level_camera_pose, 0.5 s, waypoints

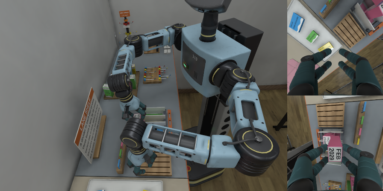R -106 620 493, 17 99 -1, -98 17 5, 30, tips 19 -23 130, 19 23 130, -19 23 130, -19 -24 131. L -77 639 277, 0 100 0, 75 0 66, 17, tips 19 16 131, 19 -16 131, -19 -17 131, -19 16 131. Base. Camera 1656, -8 70 71, 99 12 0
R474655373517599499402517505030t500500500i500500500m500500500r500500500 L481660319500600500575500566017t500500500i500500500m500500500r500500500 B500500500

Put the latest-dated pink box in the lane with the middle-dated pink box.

R473674373516599499401516506016t500507498i500488497m500488496r500512497 L481660319500600500574500567017m500501500r500499500
